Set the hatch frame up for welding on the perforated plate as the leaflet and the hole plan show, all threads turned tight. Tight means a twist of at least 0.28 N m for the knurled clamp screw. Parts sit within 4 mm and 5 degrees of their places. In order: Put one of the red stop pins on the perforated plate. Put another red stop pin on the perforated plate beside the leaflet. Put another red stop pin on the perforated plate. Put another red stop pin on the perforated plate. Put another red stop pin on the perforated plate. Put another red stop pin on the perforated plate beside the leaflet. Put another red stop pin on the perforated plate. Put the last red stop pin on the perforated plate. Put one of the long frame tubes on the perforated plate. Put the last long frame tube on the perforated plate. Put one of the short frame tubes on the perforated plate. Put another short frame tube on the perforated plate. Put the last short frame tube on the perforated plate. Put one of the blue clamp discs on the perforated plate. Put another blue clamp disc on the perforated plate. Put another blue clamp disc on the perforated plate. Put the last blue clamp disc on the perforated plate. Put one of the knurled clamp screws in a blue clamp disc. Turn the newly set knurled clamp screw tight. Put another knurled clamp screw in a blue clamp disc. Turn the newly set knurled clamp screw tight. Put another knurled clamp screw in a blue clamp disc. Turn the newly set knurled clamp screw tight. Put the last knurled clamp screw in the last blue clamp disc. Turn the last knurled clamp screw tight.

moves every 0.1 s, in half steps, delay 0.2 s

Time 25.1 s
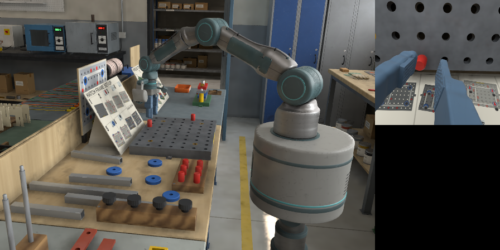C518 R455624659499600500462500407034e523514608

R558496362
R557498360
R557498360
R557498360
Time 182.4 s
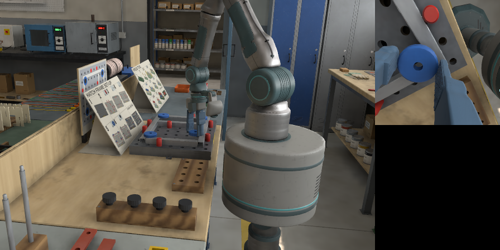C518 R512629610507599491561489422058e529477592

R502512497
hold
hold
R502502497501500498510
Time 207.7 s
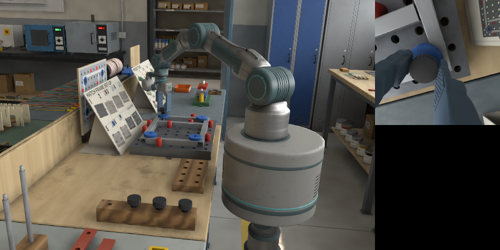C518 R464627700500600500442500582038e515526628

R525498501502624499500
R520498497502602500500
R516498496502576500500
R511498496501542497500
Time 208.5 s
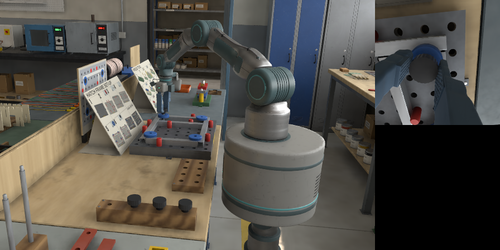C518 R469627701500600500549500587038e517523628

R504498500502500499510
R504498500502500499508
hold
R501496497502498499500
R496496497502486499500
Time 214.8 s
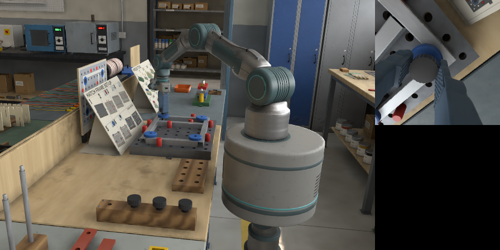C518 R466628701499600500483500599038e516525628

R517496495500576498500
R511496496499542498500
hold
R504496500500502500500
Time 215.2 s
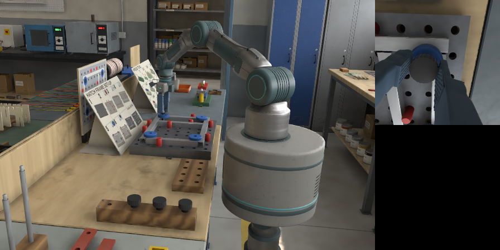C518 R469628701499600500546500589038e517523628

hold
hold
R504496500500498500510
R504496500500498500509
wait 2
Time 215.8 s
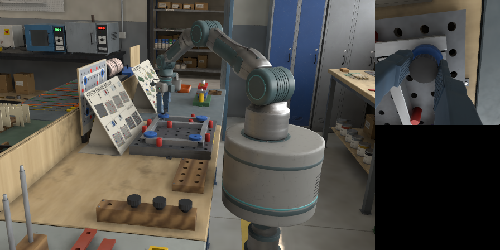C518 R469628701500600500549500587038e517523628

hold
hold
R498496497500486500500
R496496500500464500500
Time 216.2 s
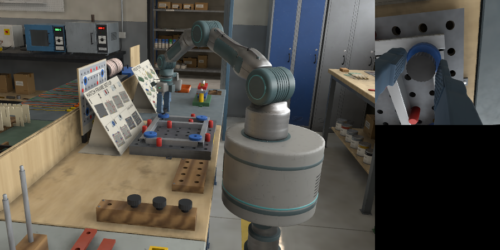C518 R470628701500600500549500587047e517523628

R488498504500432500500
R482498503500400500500
R479498498500380500500
R477496492502372502500
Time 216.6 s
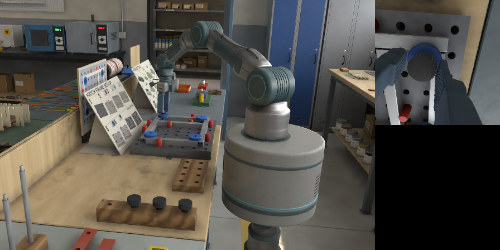C518 R468628702500600500518500598047e516526629

R480496487502372502500
R484496481500372500500
R486496478500372500500
R489496474500372500500
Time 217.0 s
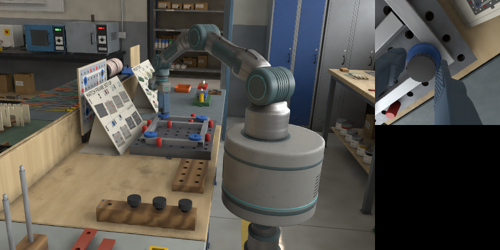C518 R463628701500600500436499577047e514527628

R496496474500372500500
R501496472500372500500
R506498473500372500500
R511496475500372500500
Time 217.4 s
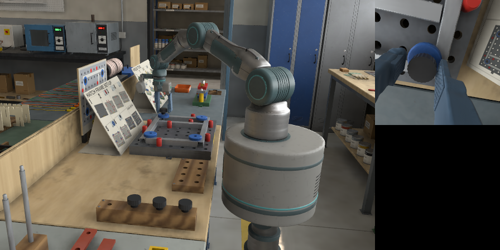C518 R461628697500600501400500498047e513523625

R516496478500372500500
R519496481498372499500
R523496486499372499500
R524498490500372500500
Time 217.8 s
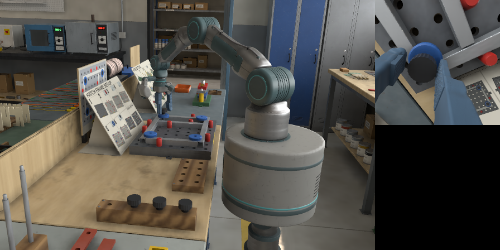C518 R464628692500600501438500421047e514518624

R526496495500372500500
R526496501500372500500
R523496509500372500500
R521498512500372500500
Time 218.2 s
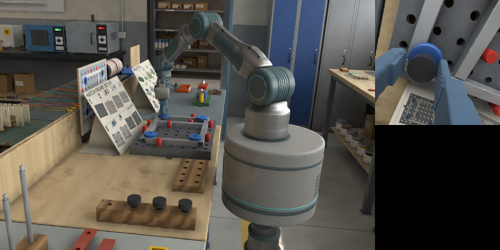C518 R468628691499600501522501403047e516515624

R517498515501372498500
R513498518501372499500
R507496519502384499500
R501496515500408500500
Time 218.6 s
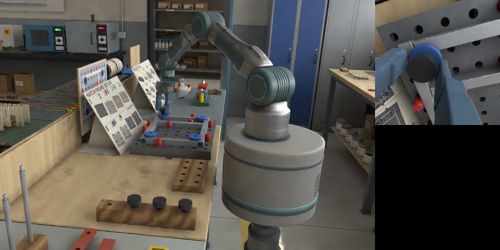C518 R472628694500600500590500456047e518516625

R497496508500442500480
R498496500500474500500
R500498498502492500500
hold
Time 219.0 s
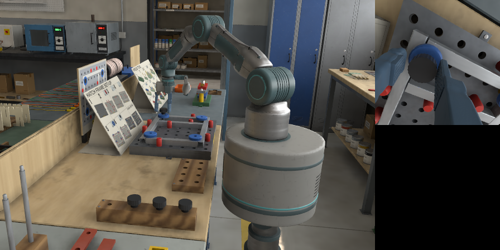C518 R472628697500600500600500509047e518518627

R502496496
hold
hold
hold
R503496492500526500500
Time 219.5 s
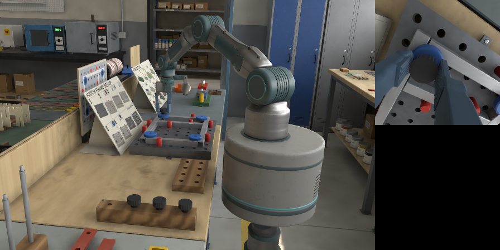C518 R472628697500600500599500513038e518518626

R504496488500554500500
R499496482500590500500
R497496478500612500500
R492496479500626500500
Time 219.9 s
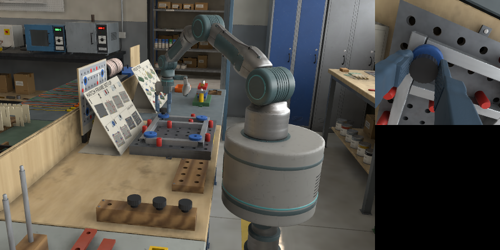C518 R472628696500600500598500480038e518517626

R489496481500628500500
R484496485498628501500
R482496487499628502500
R480496494501628503500
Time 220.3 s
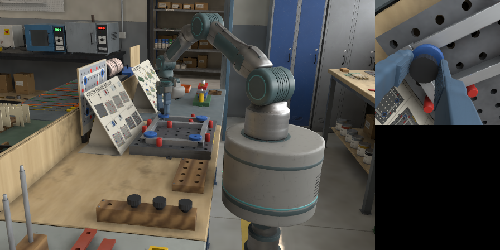C518 R469628692500600500547500411038e516516624

R480496499499628502500
R482496503500628502500
R483496507500628502500
R485496511501628502500
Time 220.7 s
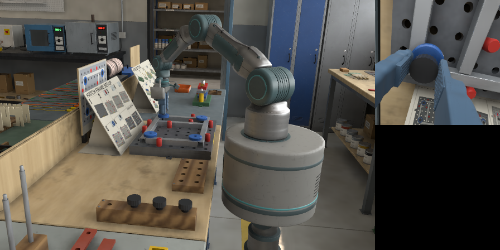C518 R465628692500600500461500408038e514518624

R489496515501628502500
R493496517501628501500
R497496519502628501500
R502496521502628501500
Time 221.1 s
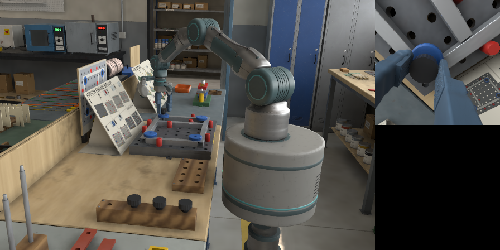C518 R462628695500600499407500462038e513521625

R507496520502628500500
R511496518502628500500
R516496517502628499500
R519496513502628499500
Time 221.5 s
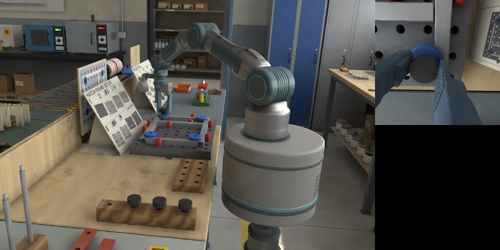C518 R463628699499600500418500558038e514526627

R523496510501628499500
R525496505501628498500
R525496501501624498500
R522496497500604498500
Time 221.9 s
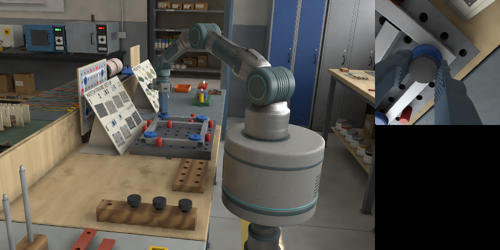C518 R466628701499600500482500598038e515526628

R518496495500576498500
R511496496499542498500
hold
hold
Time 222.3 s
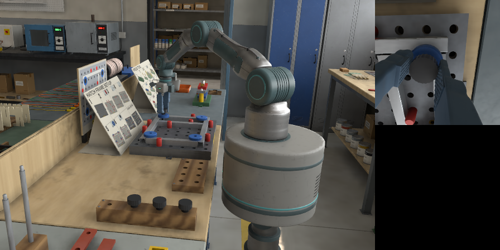C518 R469628701499600501546500589038e517523628

hold
R504496500500500500510
R504496500500500500509
hold
hold
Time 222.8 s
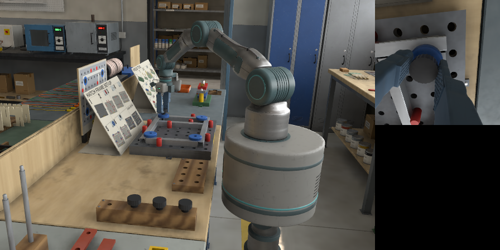C518 R469628701500600500549500587048e517523628

R498498497500486500500
R496498500500462500500
R490498503500430500500
R483496501500400500500
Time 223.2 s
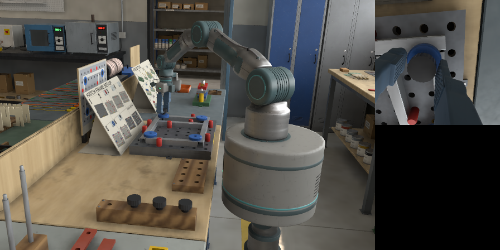C518 R469628702500600500540500592047e517524629

R478496496500380500500
R477496492500372502500
R480496487502370502500
R483498483502372501500
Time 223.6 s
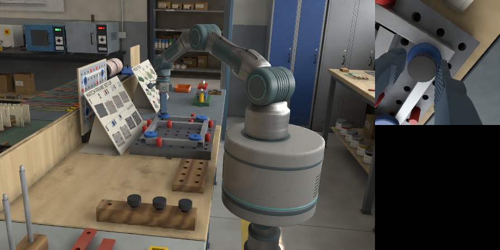C518 R465628702500600500465500594047e515527629

R486496478500372500500
R491496476500372500500
R496496474500372500500
R502496472500372500500
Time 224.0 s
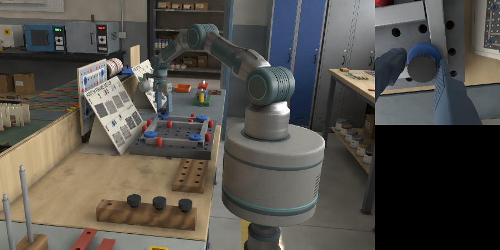C518 R462628698500600500405500531047e513526627

R506496473500372500500
R509496475500372500500
R515496478500372500500
R520498480498372499500
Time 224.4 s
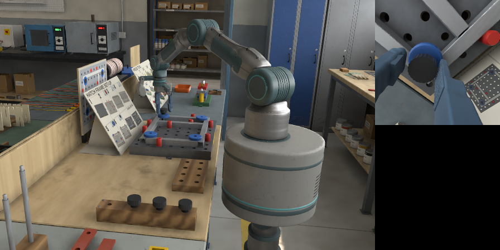C518 R462628694500600501411500455047e513522625

R523496486500372500500
R525496492500372500500
R527496497500372500500
R526498501500372498500
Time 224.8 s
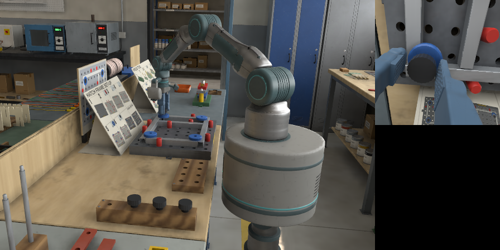C518 R466628691499600501489501401047e515516623

R523498507500372498500
R519496511500372500500
R516496515500372500500
R513498518500372500500
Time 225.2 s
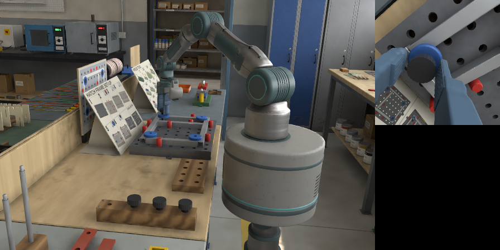C518 R471628693499600500571500429047e517515624

R507498519502386499500
R501496515502408499500
R497494508502440500480
R498496500500472500500
